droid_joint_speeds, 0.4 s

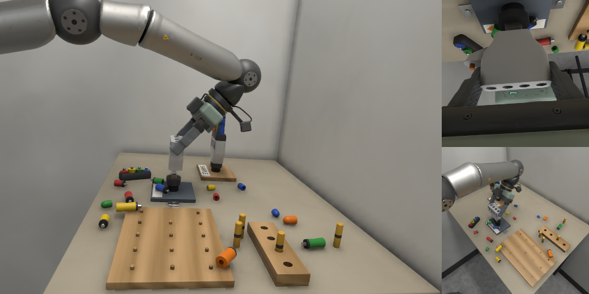R joints 0 66 20 44 -10 111 -166, 605 84 119, -64 -1 -77, 1 -100 0, 79. Torso joints 497. Base. Camera 577 -678 281, 17 96 -20, 98 -15 10

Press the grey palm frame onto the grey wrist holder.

[0.02, 0.01, 0.00, 0.09, -0.01, -0.09, 0.00, 0.37, 0.000, 0.000, 0.000, 0.000]
